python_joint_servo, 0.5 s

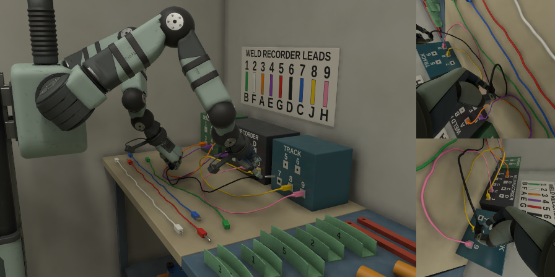R joints 130 8 -25 111 -50 21 -97, 556 -267 109, 59 -25 -77, 40 92 0, 4, tips 12 26 105, 14 48 106, 5 37 55, -8 35 49. L joints 122 -15 56 119 66 18 -30, 408 18 74, 32 61 -72, -59 72 35, 2, tips 13 -30 105, 13 -52 106, 6 -37 54, -9 -36 48. Torso joints 766. Base. Camera -24 -1123 466, 43 87 -24, 90 -44 0
right.servo_j([2.260, 0.131, -0.432, 1.933, -0.875, 0.359, -1.697])
right.gripper.move(0.004)
right.move_thumb(0.012, 0.026, 0.105)
right.move_index(0.014, 0.048, 0.106)
right.move_middle(0.005, 0.037, 0.055)
right.move_ring(-0.008, 0.035, 0.049)
left.servo_j([2.125, -0.258, 0.984, 2.072, 1.159, 0.318, -0.524])
left.gripper.move(0.002)
left.move_thumb(0.013, -0.030, 0.105)
left.move_index(0.013, -0.052, 0.106)
left.move_middle(0.006, -0.037, 0.054)
left.move_ring(-0.009, -0.036, 0.048)
torso.move(0.766)
base.move(0.000, 0.000, 0.000)

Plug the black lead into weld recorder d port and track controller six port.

right.servo_j([2.228, 0.201, -0.470, 1.775, -1.007, 0.136, -1.802])
right.gripper.move(0.000)
right.move_thumb(0.013, 0.035, 0.102)
right.move_index(0.015, 0.039, 0.103)
left.servo_j([2.160, -0.019, 0.917, 2.044, 0.741, 0.508, -1.117])
left.gripper.move(0.001)
left.move_thumb(0.014, -0.037, 0.102)
left.move_index(0.014, -0.044, 0.103)
left.move_middle(0.006, -0.037, 0.055)
left.move_ring(-0.009, -0.035, 0.049)
torso.move(0.765)
